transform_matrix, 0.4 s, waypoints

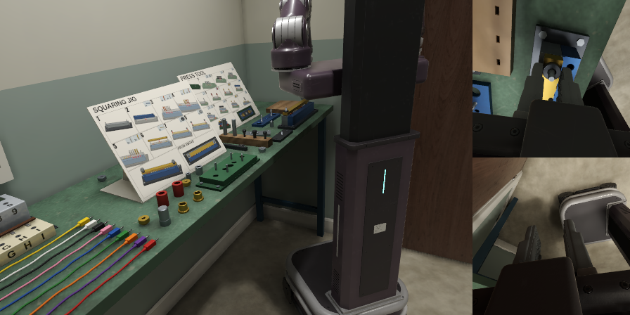R 223 -440 953, 0 1 -100, -100 3 0, 31. L 490 -81 902, 1 -2 -100, -72 -70 1, 21. Base. Camera -996 664 1263, 90 -22 -37, -27 -96 -8
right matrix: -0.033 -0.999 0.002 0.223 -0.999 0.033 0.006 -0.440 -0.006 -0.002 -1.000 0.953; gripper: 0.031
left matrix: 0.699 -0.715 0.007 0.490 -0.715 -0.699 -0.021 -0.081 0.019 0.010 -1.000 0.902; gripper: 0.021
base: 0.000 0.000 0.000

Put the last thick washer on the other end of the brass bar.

right matrix: -0.033 -0.999 0.002 0.223 -0.999 0.033 0.005 -0.441 -0.005 -0.002 -1.000 0.953
left matrix: 0.698 -0.716 0.005 0.490 -0.715 -0.698 -0.018 -0.081 0.017 0.009 -1.000 0.902; gripper: 0.036
